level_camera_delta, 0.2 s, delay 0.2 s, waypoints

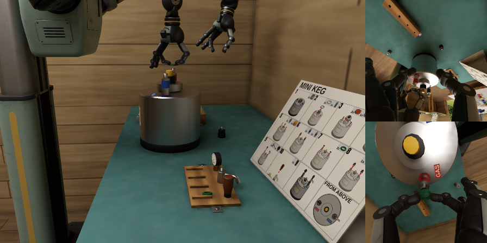R -39 99 1152, 0 100 0, -96 0 27, 17, tips 0 -20 129, 23 78 145, 0 15 131, -23 78 145. L 157 41 1298, -23 93 -27, 76 -1 -65, 41, tips 0 30 145, 23 -103 129, 0 -28 146, -23 -102 130. Base. Camera 388, 0 28 96, 100 0 0

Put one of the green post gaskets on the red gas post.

R501506497506500501485t500505498i500501500m500494497r500500500 L500500500500500500500t500500500i500500500m500500500r500500500 B501501500
